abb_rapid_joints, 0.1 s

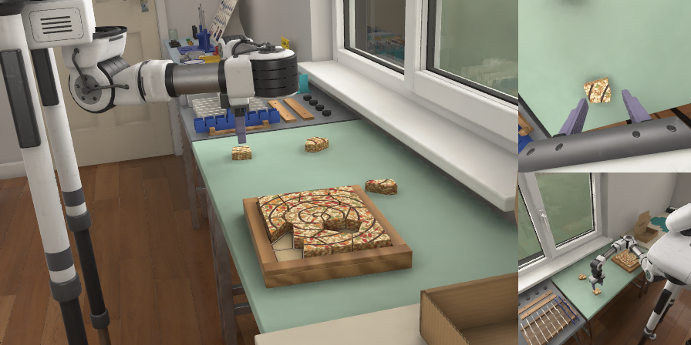R joints 30 92 -90 128 92 -89 -77, 551 211 66, 0 0 -100, -9 -100 0, 61. Torso joints 564. Base. Camera 320 -1262 542, 17 92 -37, 98 -21 -7
MoveAbsJ [30.0,91.7,-89.9,128.3,91.6,-89.2,-76.6], vmax, fine, tool0;
g_MoveTo 61.4;
Set_torso [564.2];
Set_base [0.0,0.0,0.0];

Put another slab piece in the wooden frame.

MoveAbsJ [27.9,90.8,-91.3,127.3,89.4,-88.4,-76.0], vmax, fine, tool0;
